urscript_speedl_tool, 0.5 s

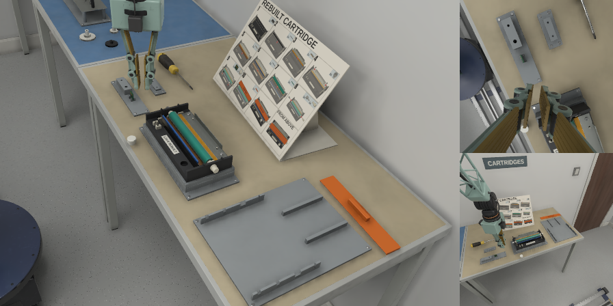R -178 708 1078, 1 100 -1, 100 -1 1, 14. Base. Camera 818, 6 66 75, 100 -8 0

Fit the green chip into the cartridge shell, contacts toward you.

speedl(in_tool([0.104, -0.072, 0.062, 0.00, 0.00, -0.93]), a=5)
rq_move(234)
set_base([0.000, 0.000, 0.000])
